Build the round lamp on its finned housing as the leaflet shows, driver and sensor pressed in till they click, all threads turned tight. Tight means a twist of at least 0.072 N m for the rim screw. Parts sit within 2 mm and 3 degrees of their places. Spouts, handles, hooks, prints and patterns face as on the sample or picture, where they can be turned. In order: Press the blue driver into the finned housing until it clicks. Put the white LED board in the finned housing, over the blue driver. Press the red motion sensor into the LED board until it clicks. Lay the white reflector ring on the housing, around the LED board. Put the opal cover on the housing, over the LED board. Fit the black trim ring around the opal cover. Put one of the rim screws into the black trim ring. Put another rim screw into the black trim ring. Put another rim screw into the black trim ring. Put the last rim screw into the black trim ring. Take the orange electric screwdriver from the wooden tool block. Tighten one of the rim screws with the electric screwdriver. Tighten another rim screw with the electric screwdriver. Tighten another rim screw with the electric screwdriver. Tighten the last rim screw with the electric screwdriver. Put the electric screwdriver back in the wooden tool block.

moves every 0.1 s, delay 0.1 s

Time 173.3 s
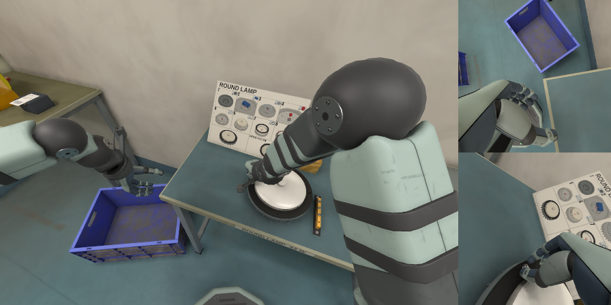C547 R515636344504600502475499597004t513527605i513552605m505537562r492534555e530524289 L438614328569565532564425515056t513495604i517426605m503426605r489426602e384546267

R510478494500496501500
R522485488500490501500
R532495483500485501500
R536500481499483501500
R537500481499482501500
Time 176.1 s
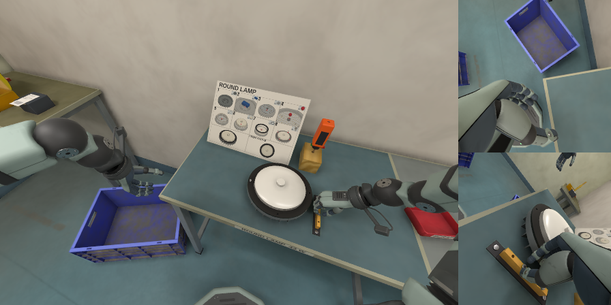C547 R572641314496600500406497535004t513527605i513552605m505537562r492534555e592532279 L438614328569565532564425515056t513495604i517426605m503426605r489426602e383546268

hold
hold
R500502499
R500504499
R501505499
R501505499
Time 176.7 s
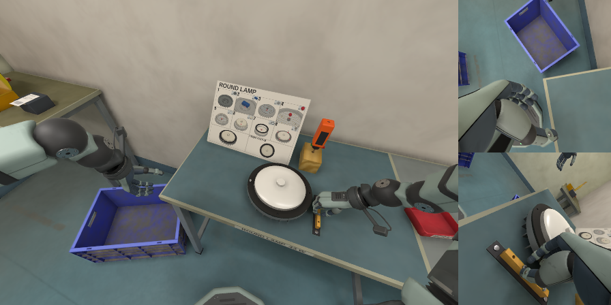C547 R571642314496600499406497535004t513527605i513552605m505537562r492534555e592533280 L438614328569565532564425515056t513495604i517426605m503426605r489426602e383546268

R500503499
hold
hold
R500499499500501501500
hold
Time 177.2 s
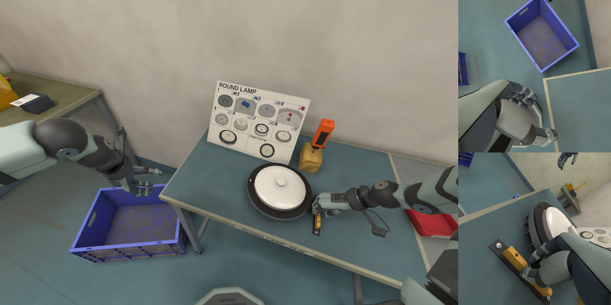C547 R571644314496600500406497535004t513527605i513552605m505537562r492534555e593534281 L438614328569565532564425515056t513495604i517426605m503426605r489426602e383546268

R500500500
hold
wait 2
Rt500505500i500496500
Rt500506500i500495500
Rt500506500i500495500
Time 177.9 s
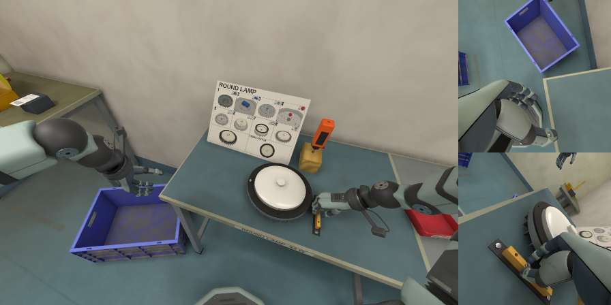C547 R571644314495600500407496536003t513528605i513551606m505537562r492534555e593535280 L438614328569565532564425515056t513495604i517426605m503426605r489426602e383546268

Rt500503499i500498499
hold
Rm500500499r500500499
hold
hold
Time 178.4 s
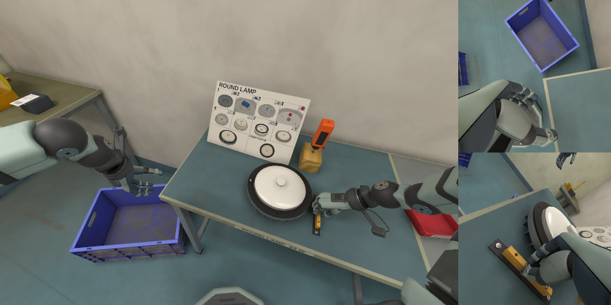C547 R571644314495600500407496536001t513530605i513549605m505537562r492534555e593535280 L438614328569565532564425515056t513495604i517426605m503426605r489426602e383546268

R499497499
R499496499
R499496499
R500496498
Rm500500499
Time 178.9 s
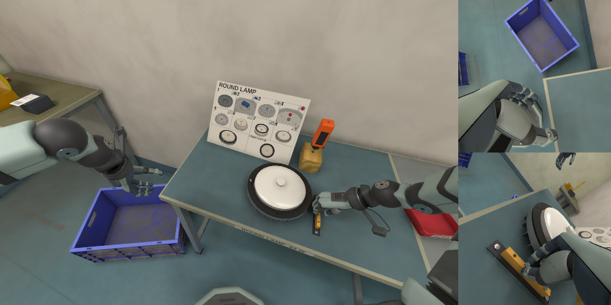C547 R571643314495600500407496536000t512530605i513549605m505537561r492534554e593534280 L438614328569565532564425515056t513495604i517426605m503426605r489426602e383546268

hold
hold
R500492499e501496495
R499483500
R498473500
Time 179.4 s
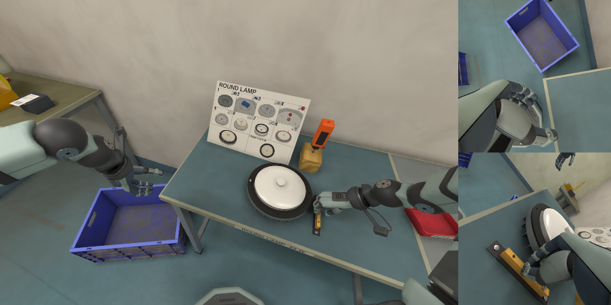C547 R571641314495600500407496536000t512530605i513549605m505537561r492534554e593533278 L438614328569565532564425515056t513495604i517426605m503426605r489426602e383546267

R496466504
R489472520500502500500
R482483537500505500500
R478493546500506500500
R476498549500507501500
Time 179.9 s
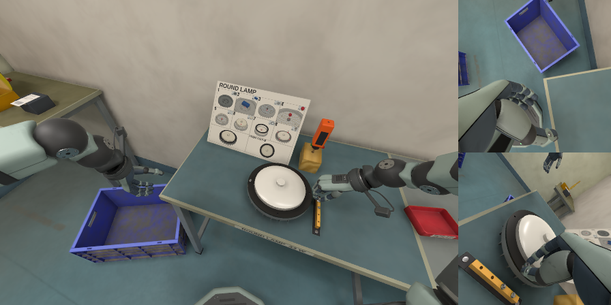C547 R567628323496600500408496539000t512530605i513549605m505537561r492534554e588525276 L438614328569565532564425515056t513495604i517426605m503426605r489426602e384546268

R476500548501507501500
R477499546501507500500
R477498547501507500500
R477500546501506500500
R481507539501505500500
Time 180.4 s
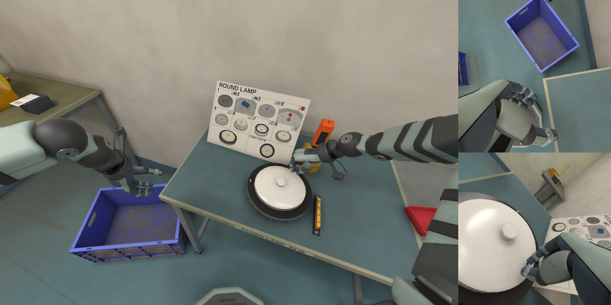C547 R554628350495600500414496550000t512530605i513549605m505537561r492534554e581532289 L438614328569565532564425515056t513495604i517426605m503426605r489426602e383546267

R485513530501504500500
R492515516500503500500
R498514505
R500509500501500500500
hold
